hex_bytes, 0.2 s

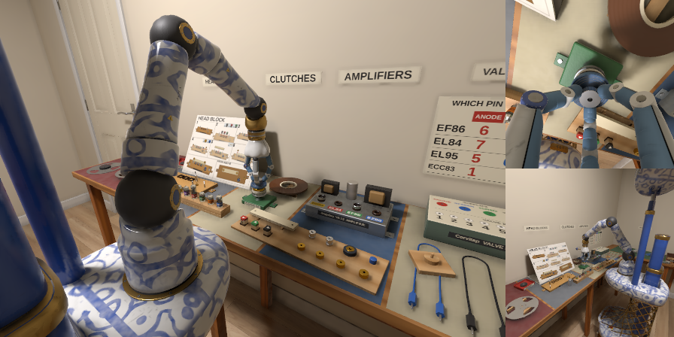R 5 348 806, 0 100 0, 77 0 -64, 22, tips 0 -19 145, 17 10 146, -16 9 146. Base. Camera 1220, -2 35 93, 100 4 0

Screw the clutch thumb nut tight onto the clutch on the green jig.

7FD7FB8018017F1D63F29800800800800800800800800800800800800
